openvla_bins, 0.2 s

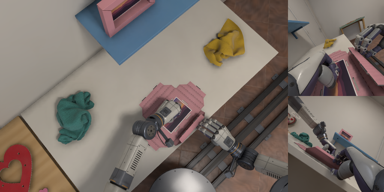R 247 142 1006, -67 -38 64, -41 -52 -75, 19, tips 15 30 124, 21 64 125, 4 64 125, -13 65 121, -28 66 109. L 152 75 1034, 41 12 90, -58 80 15, 0, tips 21 -44 80, 18 -44 123, 6 -44 74, -10 -40 66, -23 -39 60. Base. Camera 1816, 0 -24 -97

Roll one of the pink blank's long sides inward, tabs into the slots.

121 120 125 130 126 128 50 128 128 128 128 128 128 128 128 128 128 128 128 128 128 128 128 128 128 128 128 128 0 128 128 128 128 128 128 128 128 128 128 128 128 128 128 128 128 128 128
